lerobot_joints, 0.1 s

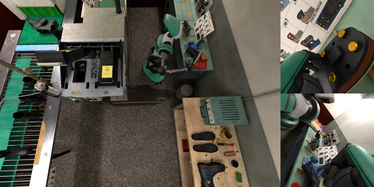R joints 79 89 -41 100 159 -96 -74, 339 -305 1223, 14 47 -87, -26 87 42, 0, tips 21 44 80, 18 48 125, 7 44 74, -10 40 66, -22 38 60. L joints -35 44 47 114 39 -61 0, 332 604 845, -9 31 -95, -97 -25 0, 80, tips 18 -2 125, 21 -97 126, 5 -97 125, -13 -99 122, -28 -94 107. Torso joints 248. Base. Camera -19 -1226 2448, -7 26 -96, 96 29 1
{"right_j1.pos": 79.2, "right_j2.pos": 89.4, "right_j3.pos": -40.6, "right_j4.pos": 99.7, "right_j5.pos": 158.7, "right_j6.pos": -96.1, "right_j7.pos": -74.1, "right_grip.pos": 0, "right_thumb_x.pos": 21.0, "right_thumb_y.pos": 43.9, "right_thumb_z.pos": 80.5, "right_index_x.pos": 17.5, "right_index_y.pos": 48.1, "right_index_z.pos": 124.7, "right_middle_x.pos": 6.5, "right_middle_y.pos": 43.8, "right_middle_z.pos": 74.1, "right_ring_x.pos": -9.9, "right_ring_y.pos": 40.5, "right_ring_z.pos": 66.3, "right_little_x.pos": -22.0, "right_little_y.pos": 38.4, "right_little_z.pos": 59.8, "left_j1.pos": -35.4, "left_j2.pos": 43.8, "left_j3.pos": 46.6, "left_j4.pos": 113.7, "left_j5.pos": 38.8, "left_j6.pos": -61.2, "left_j7.pos": 0.4, "left_grip.pos": 83, "left_thumb_x.pos": 18.3, "left_thumb_y.pos": -2.4, "left_thumb_z.pos": 125.0, "left_index_x.pos": 21.0, "left_index_y.pos": -96.6, "left_index_z.pos": 126.0, "left_middle_x.pos": 4.5, "left_middle_y.pos": -97.2, "left_middle_z.pos": 125.3, "left_ring_x.pos": -13.1, "left_ring_y.pos": -98.8, "left_ring_z.pos": 121.8, "left_little_x.pos": -27.9, "left_little_y.pos": -94.1, "left_little_z.pos": 107.4, "t1.pos": 247.6, "forward.pos": 0.0, "left.pos": 0.0, "turn_left.pos": 0.0}

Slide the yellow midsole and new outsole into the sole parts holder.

{"right_j1.pos": 79.1, "right_j2.pos": 89.6, "right_j3.pos": -40.7, "right_j4.pos": 99.7, "right_j5.pos": 158.9, "right_j6.pos": -96.1, "right_j7.pos": -74.3, "right_grip.pos": 0, "right_thumb_x.pos": 21.6, "right_thumb_y.pos": 44.7, "right_thumb_z.pos": 80.8, "right_index_x.pos": 17.5, "right_index_y.pos": 48.1, "right_index_z.pos": 124.9, "right_middle_x.pos": 6.4, "right_middle_y.pos": 43.3, "right_middle_z.pos": 74.5, "right_ring_x.pos": -9.9, "right_ring_y.pos": 40.4, "right_ring_z.pos": 66.2, "right_little_x.pos": -22.0, "right_little_y.pos": 38.4, "right_little_z.pos": 59.7, "left_j1.pos": -34.1, "left_j2.pos": 43.1, "left_j3.pos": 43.6, "left_j4.pos": 111.5, "left_j5.pos": 34.7, "left_j6.pos": -59.6, "left_j7.pos": 2.9, "left_grip.pos": 68, "left_thumb_x.pos": 19.6, "left_thumb_y.pos": -56.3, "left_thumb_z.pos": 113.0, "left_index_x.pos": 20.7, "left_index_y.pos": -67.9, "left_index_z.pos": 126.3, "left_middle_x.pos": 4.4, "left_middle_y.pos": -80.9, "left_middle_z.pos": 124.3, "left_ring_x.pos": -12.1, "left_ring_y.pos": -90.8, "left_ring_z.pos": 122.8, "left_little_x.pos": -27.8, "left_little_y.pos": -94.3, "left_little_z.pos": 107.7, "t1.pos": 247.8, "forward.pos": 0.0, "left.pos": 0.0, "turn_left.pos": 0.0}
